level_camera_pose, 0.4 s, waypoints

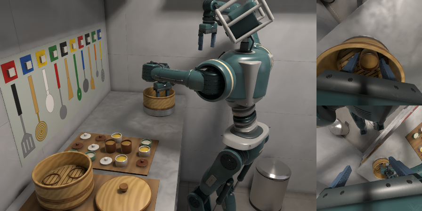R 268 261 1363, 0 100 0, -68 0 -73, 110. L 30 616 1442, 0 100 -1, -81 0 -58, 59. Base. Camera 711, 0 41 91, 100 -1 0
R567565591500600500432500427110 L508654610500600499419500442059 B500500500

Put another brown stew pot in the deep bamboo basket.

L508652610500600499419500442068
